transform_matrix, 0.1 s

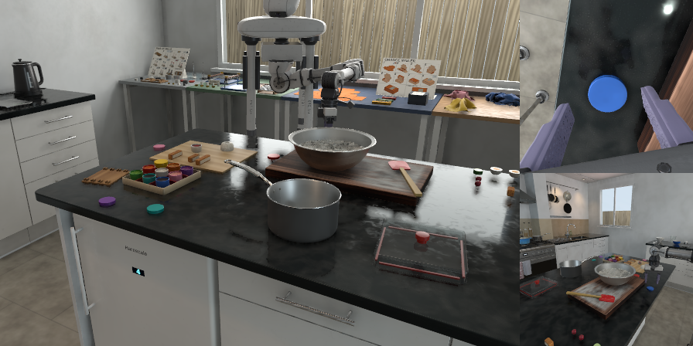R 711 159 68, 0 0 -100, 100 -3 0, 66. Base. Camera 2415 -141 557, -93 1 -36, 1 100 0
matrix: 0.033 0.999 0.004 0.711 0.999 -0.033 -0.004 0.159 -0.003 0.004 -1.000 0.068; gripper: 0.066
base: 0.000 0.000 0.000

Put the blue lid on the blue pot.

matrix: 0.031 0.999 0.005 0.711 1.000 -0.031 -0.003 0.159 -0.003 0.005 -1.000 0.066
